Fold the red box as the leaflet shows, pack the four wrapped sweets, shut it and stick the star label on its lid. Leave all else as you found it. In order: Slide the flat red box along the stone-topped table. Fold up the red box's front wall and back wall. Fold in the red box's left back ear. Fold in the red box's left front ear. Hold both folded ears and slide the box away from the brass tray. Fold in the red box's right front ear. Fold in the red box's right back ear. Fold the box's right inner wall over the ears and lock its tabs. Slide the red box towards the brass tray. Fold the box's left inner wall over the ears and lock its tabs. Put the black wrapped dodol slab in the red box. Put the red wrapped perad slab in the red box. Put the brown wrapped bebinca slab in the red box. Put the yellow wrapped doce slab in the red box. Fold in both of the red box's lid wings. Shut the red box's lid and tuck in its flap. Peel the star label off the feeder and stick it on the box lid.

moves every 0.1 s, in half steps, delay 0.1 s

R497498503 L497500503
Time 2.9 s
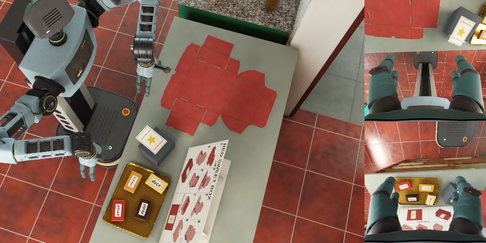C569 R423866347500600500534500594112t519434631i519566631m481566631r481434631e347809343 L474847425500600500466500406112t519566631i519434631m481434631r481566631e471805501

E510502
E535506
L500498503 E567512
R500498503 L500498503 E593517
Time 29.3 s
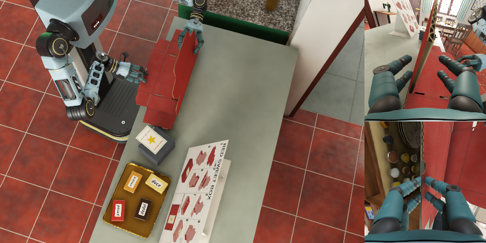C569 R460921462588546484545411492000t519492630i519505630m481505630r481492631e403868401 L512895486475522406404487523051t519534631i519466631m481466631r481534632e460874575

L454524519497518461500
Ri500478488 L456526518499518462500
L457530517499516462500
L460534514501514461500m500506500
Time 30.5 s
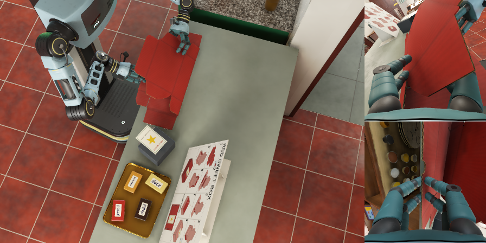C569 R461921462588545484545411492000t519492630i519505630m481506630r481492631e404868401 L497908492473537411418540542051t519534631i519466631m481458631r481534632e449872582

L516476492501492532500m500520499
L526464489500490542500m500520499
L531460487500488547500m500517498
R500496500501500510500 L537460485498486547500
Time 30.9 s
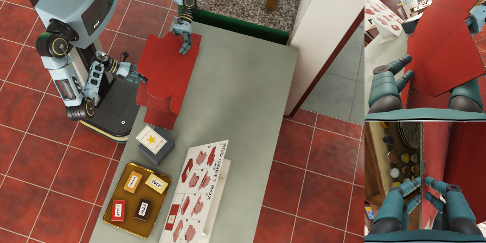C569 R461921462588546484545411492000t519492630i519505630m481506630r481492631e404868401 L499905491471534410413529539051t519534631i519466631m481467631r481534632e451873581

R500492500504500518500 L537464485498484543500
R500492500 L528474488500488530500m500505499
R500496500503502509500t500521487i500479489r500535472 L515486495500494517500m500502499
R500498500 L504494499m500499500
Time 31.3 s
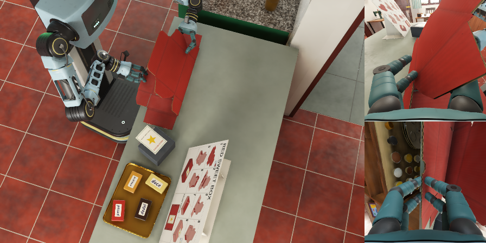C569 R461920462584552485551414490000t519492630i519505630m481506630r481492631e403867399 L505899488471526408405506531051t519534631i519466631m481476630r481534632e456873578

Lm500497500
Lm500495500
Lm500495500
Lm500495501
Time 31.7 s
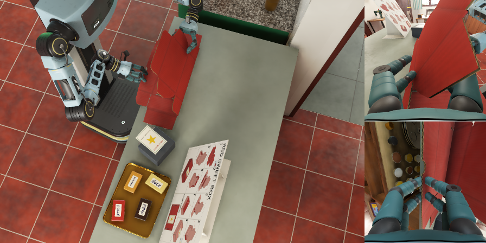C569 R461920463584552485551415490000t519492630i519505630m481506630r481492631e403867399 L506898489471525408405504531051t519534631i519466631m481472630r481534632e456873578

Lm500495501
L497502499
Lm500497500
hold
